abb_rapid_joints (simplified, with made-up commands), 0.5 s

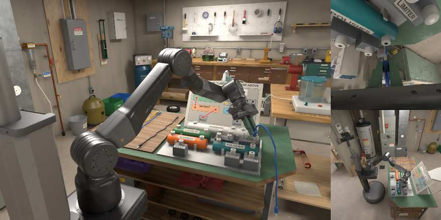R joints 27 61 53 -42 85 117, 539 -460 1017, -48 -50 -72, 73 -68 -2, 13. Torso joints 496. Base. Camera -433 -467 1445, 86 37 -33, 39 -92 -2
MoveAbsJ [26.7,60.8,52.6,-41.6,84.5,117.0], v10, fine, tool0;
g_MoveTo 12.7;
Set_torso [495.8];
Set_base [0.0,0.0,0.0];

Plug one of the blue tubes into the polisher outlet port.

MoveAbsJ [26.4,62.7,51.6,-41.7,84.5,117.5], v40, fine, tool0;
g_MoveTo 0.0;
Set_base [0.0,-0.1,0.0];
